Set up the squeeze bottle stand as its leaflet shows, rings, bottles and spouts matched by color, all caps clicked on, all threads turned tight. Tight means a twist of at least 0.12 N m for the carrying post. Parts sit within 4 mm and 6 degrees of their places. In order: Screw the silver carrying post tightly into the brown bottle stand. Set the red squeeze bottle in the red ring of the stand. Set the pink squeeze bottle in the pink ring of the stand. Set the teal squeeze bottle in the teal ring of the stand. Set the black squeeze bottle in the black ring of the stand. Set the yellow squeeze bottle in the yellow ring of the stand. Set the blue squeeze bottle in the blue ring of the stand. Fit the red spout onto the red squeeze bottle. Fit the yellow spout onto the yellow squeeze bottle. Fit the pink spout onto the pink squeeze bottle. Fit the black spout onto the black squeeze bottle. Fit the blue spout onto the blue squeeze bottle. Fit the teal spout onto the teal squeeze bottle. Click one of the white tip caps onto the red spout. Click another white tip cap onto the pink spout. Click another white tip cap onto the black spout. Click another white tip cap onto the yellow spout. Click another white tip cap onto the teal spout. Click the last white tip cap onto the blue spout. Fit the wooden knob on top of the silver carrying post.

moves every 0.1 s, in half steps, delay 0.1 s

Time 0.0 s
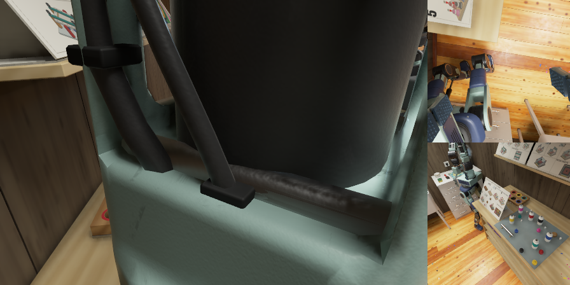C523 R548558338500600500591500540138e506454269

hold
B500499501
B498497502
B496494504
B495491507
B494488510
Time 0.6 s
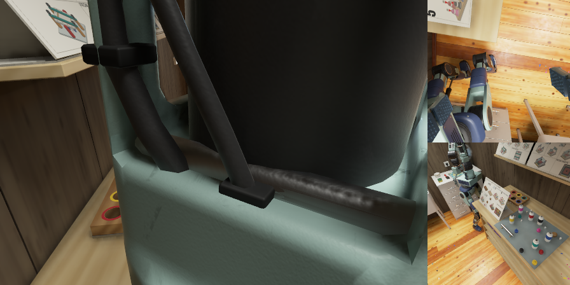C523 R549558338500600500591500541138e507454269

B492485511
B490482513
B488479516
B487477518
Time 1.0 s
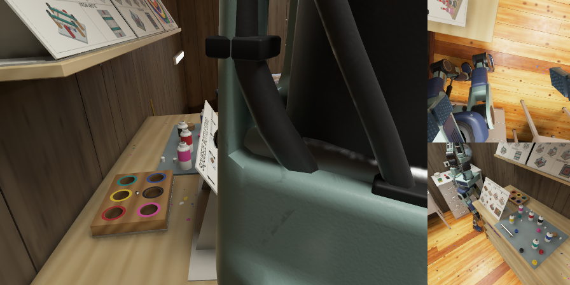C523 R554558339500600500590500544138e514454268

B486475519
B485472521
B484470523
B483468524
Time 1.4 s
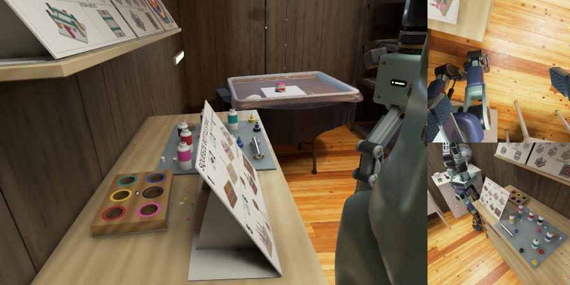C523 R562558341500600500587500549138e527454268

B482466525
B482465526
B481464527
B480462528
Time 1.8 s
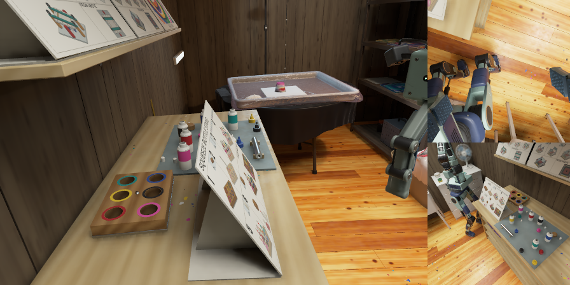C523 R573558344500600500583500556138e543454268

B480462529
B480462529
B479461529
B479460530
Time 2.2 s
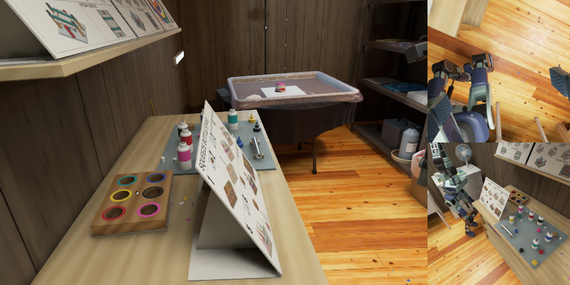C523 R583558348500600500578500562138e562454271

B479461530
B479461529
B480462528
B480462528
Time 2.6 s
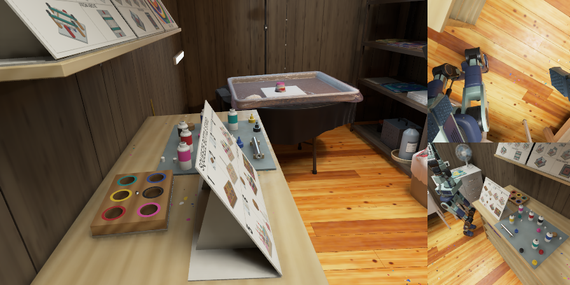C523 R597558354500600500572500570138e581454275

B481463528
B481465527
B482466526
B483468524
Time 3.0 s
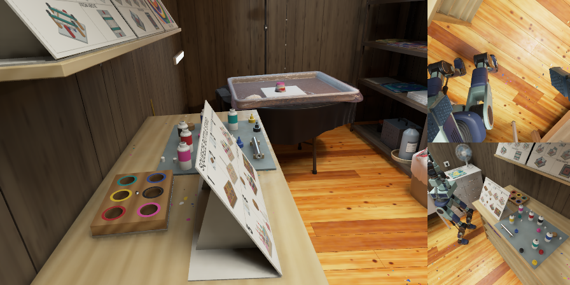C523 R607558361500600500565500576138e598454280

B484470522
B485472521
B486474520
B487477518
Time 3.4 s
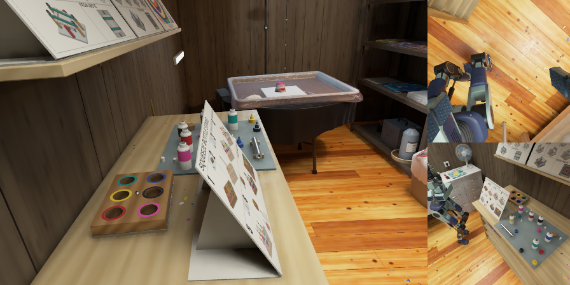C523 R615558367500600500560500580138e612454286

B488479515
B490482514
B492485512
B493488509
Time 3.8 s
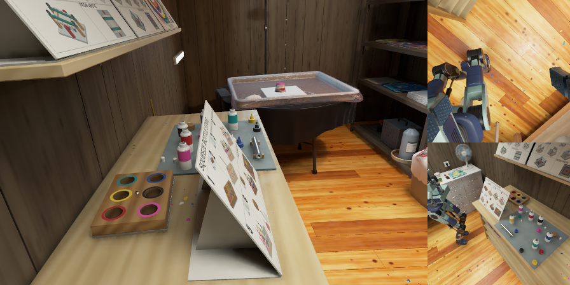C523 R621558371500600500556500583138e622454290

B495490507
B496493505
B498496503
hold
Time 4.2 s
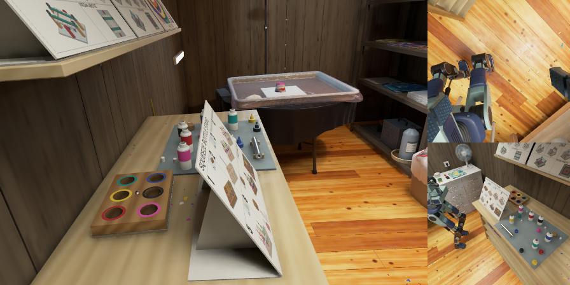C523 R624558374500600500554500584138e626454292

B501498502
B503495504
B504492506
B505489507
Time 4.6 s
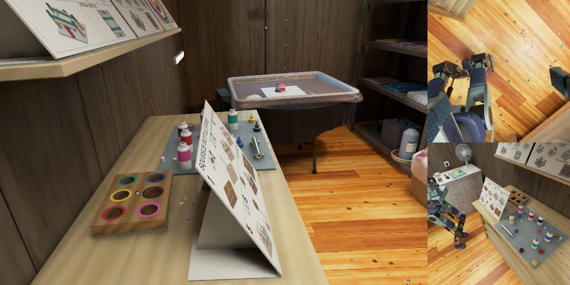C523 R623558375500600500553500585138e626454294

B507486510
B508483512
B510480514
B511478515
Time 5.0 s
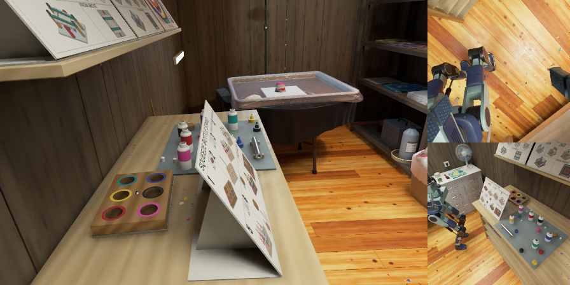C523 R621558381500600500551500586138e627454300

B512476517
B513474518
B514472520
B515470521
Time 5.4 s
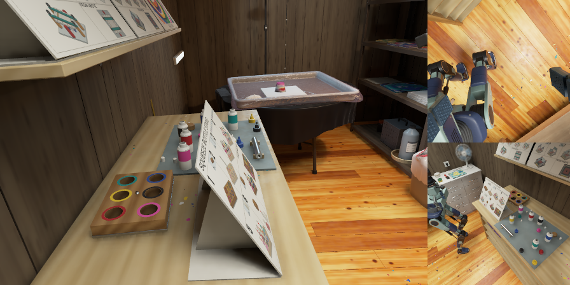C523 R618558392500600500546500589138e628454312

B516468523
B517467524
B517465525
B518464525
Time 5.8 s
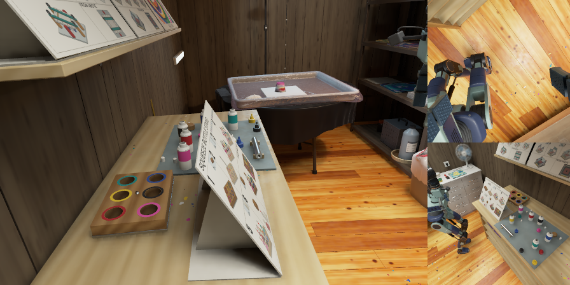C523 R612558407500600500540500592138e627454327

B519463526
B519463527
B520462528
B520461528
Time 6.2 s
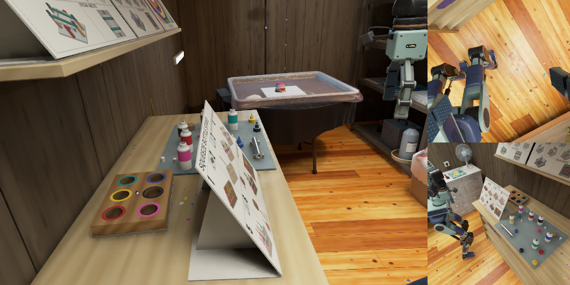C523 R604558424500600500532500595138e626454345

B520461527
B519461527
B519462527
B519462527
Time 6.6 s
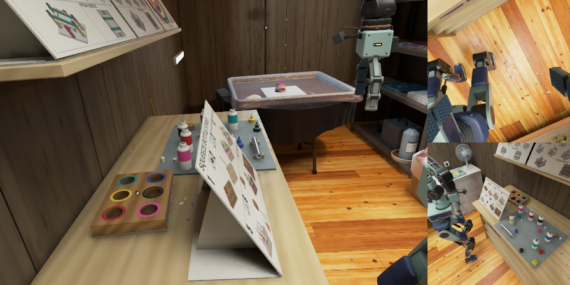C523 R595558440500600500524500597138e623454364

B519464526
B518464525
B518465525
B517467524
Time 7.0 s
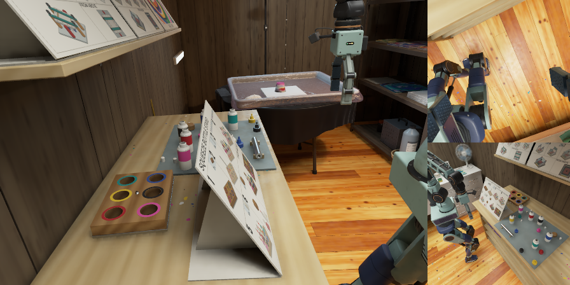C523 R584558455500600500516500599138e618454382

B516468523
B515470521
B514472520
B513474518
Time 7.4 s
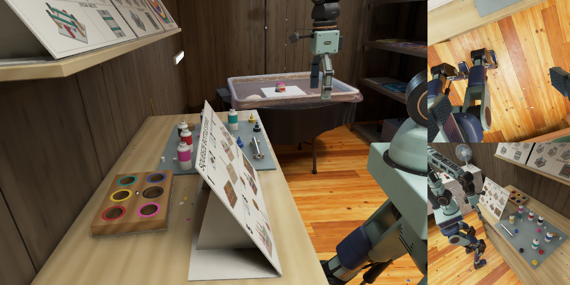C523 R574558468500600500509500600138e613454397

B512476517
B510479515
B509482513
B508484511
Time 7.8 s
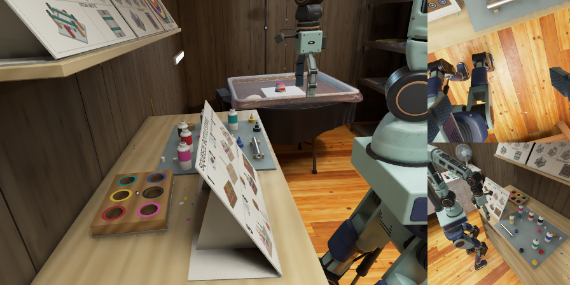C523 R565558477500600500504500600138e609454408

B507486510
B505489508
B504492505
B502495503
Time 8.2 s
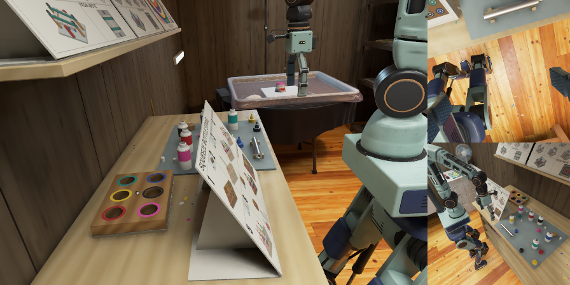C523 R560558482500600500501500600138e606454414

hold
hold
hold
hold
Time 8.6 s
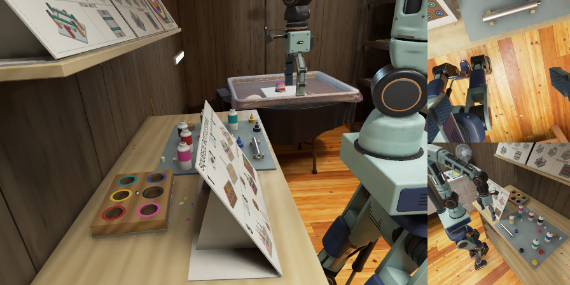C523 R560558483500600500500500600138e605454416

hold
E493499
E470497
E439494
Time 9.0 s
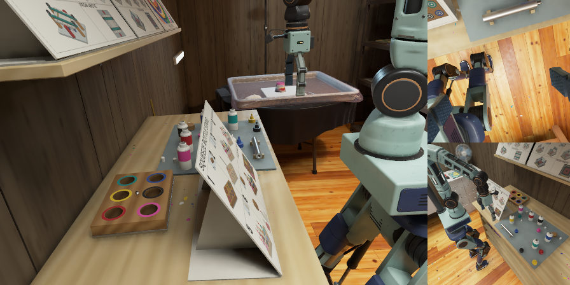C523 R560558483500600500500500600138e605454415

E412492
E403491
E415492
E445495
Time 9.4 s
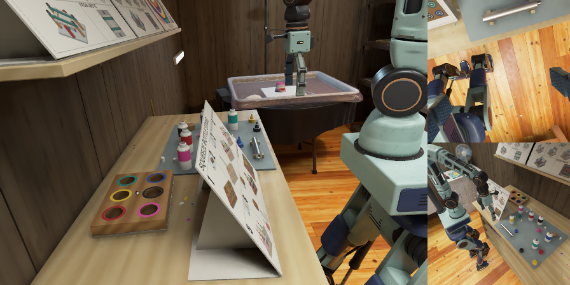C523 R560558483500600500500500600138e605454416

hold
hold
hold
hold
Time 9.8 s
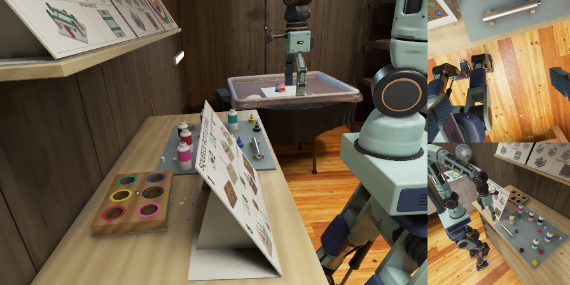C523 R560558483500600500500500600138e605454416

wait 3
R500508500e500508500
R500522500e500522500
R500536500e500536500
R500546500e498542501
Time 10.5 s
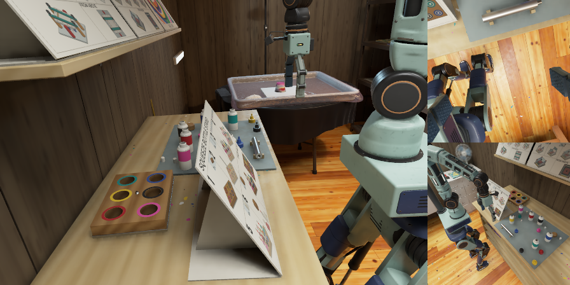C523 R560560483500600500500500600138e605456416

R500552500e497542502
R500546500e498540501
R500540500e500540500
R500538500e502540499
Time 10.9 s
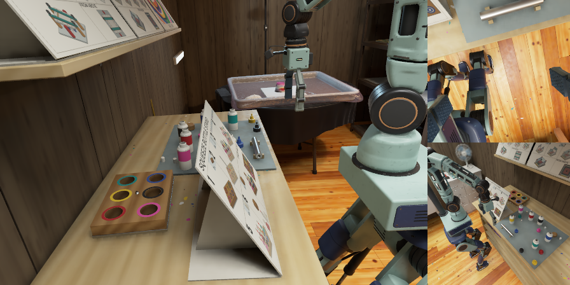C523 R560571483500600500500500600138e604465416

R500540500e500540500
R500538500e500540500
R500538500e500540500
R500536500e502540499
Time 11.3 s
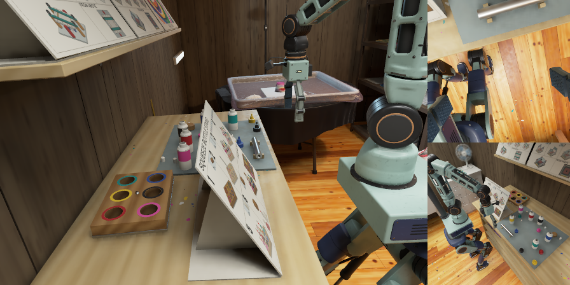C523 R560580483500600500500500600138e604474416

R500526500e508540497
R500512500e506524498
hold
hold
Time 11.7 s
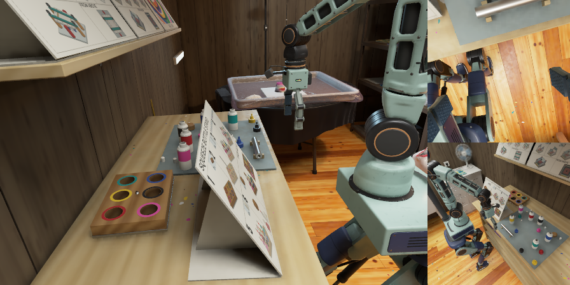C523 R560585483500600500500500600138e606481415

hold
hold
R497502502499504498500
R494504505498510497500
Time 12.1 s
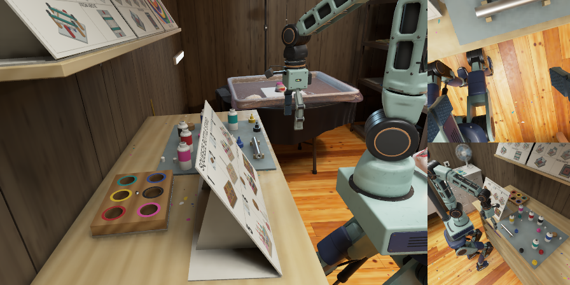C523 R560585483500600500500500600138e605481416

R487506510494516495500
R485508514491524492460
R482512519489530488460
R479512518488532487460
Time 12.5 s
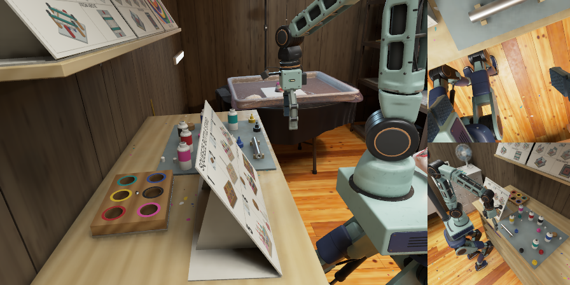C523 R557586484504600496513504599137e597481419

R479512518488532487460
R479512518489532488460
R479512518487534490460
R479512518487534490460
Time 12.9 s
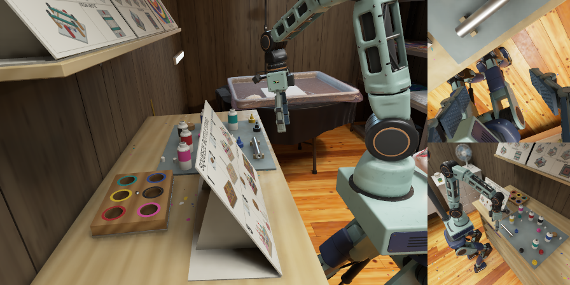C523 R553589489511598484537511592086e580485428

R479512518489532488472
R479512518489532488500
R479512518489532488500
R479512518489532488500
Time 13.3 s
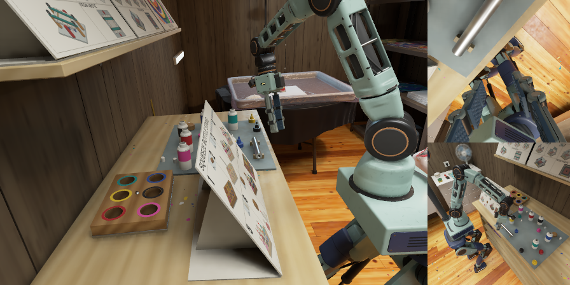C523 R548592493514595471561514578044e567491437

R479510518489532488500
R479512518487532490500
R479512518487532490500
R479512518489534488500
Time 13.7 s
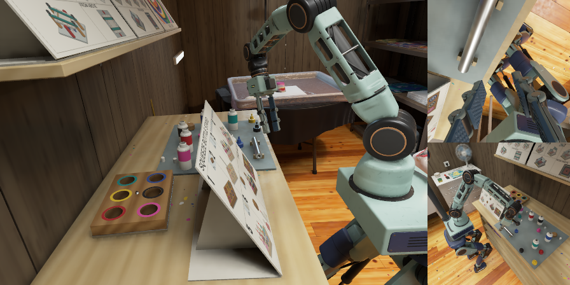C523 R543594497514590459579514559044e558500447

R479512518489534488500
R479512518489532488500
R479512518489532488500
R478512517487532490500
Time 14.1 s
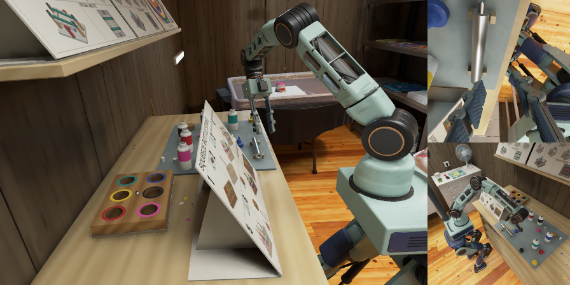C523 R538596501511585448593510536044e552509457

R478512517487532490500
R480510517489532488500
R482508516490528490500
R486508511492520493500
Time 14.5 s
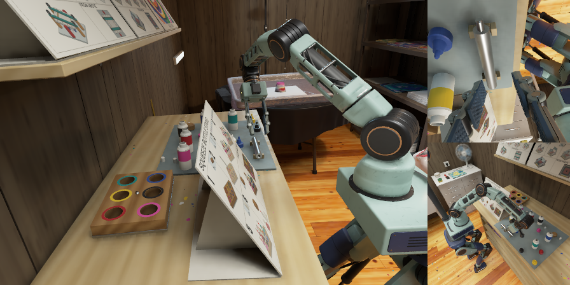C523 R533599505504579438599504511044e550519466

R490506507495514496500
R494502505497510500500
hold
hold
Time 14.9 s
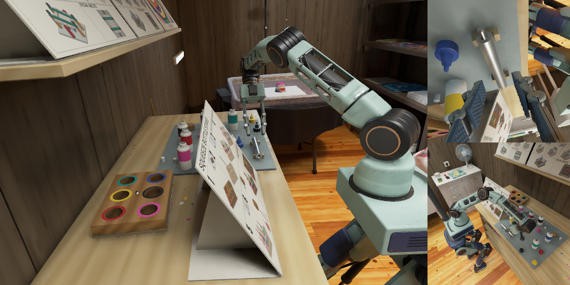C523 R531600506500576435600500500044e550523470

hold
R498514494
R499530488
R500546483500500497500
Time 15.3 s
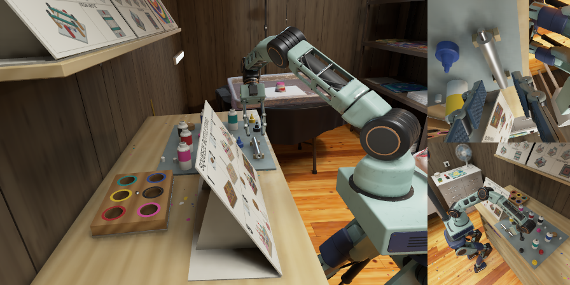C523 R531601506499576435600501499044e550523470

R500554480
R498544484
R500526490
R501512494
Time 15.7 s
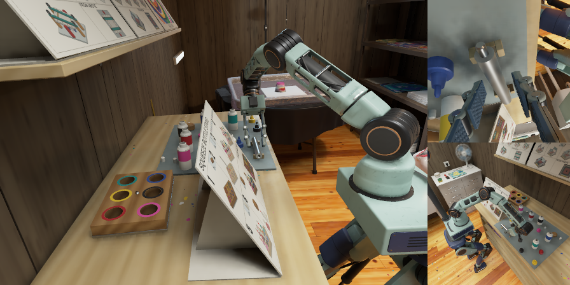C523 R531611503500575434600499499044e548525469

hold
hold
R500500500500500500472
hold
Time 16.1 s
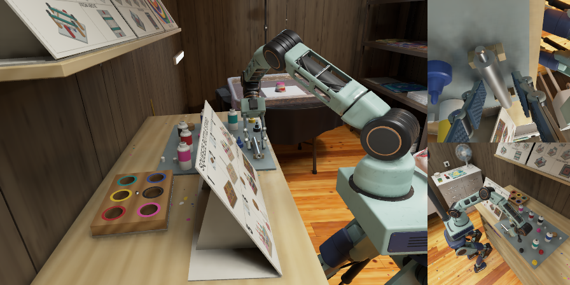C523 R531613502500576435600500499044e547525469

hold
hold
hold
hold
